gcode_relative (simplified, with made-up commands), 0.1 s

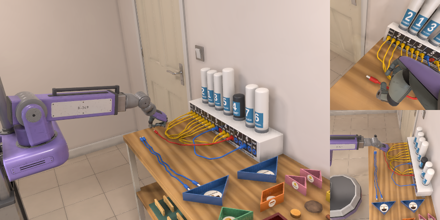R 628 129 45, -11 28 -95, 99 -2 -12, 7, tips 18 29 104, 18 66 105, 6 36 86, -9 31 79, -18 32 70. Base. Camera 52 -1288 767, 38 84 -38, 89 -45 -11

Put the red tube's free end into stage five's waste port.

G91 G1 X-0.8 Y0.8 Z-1.4 A0.0 B0.0 C0.0 S6.9
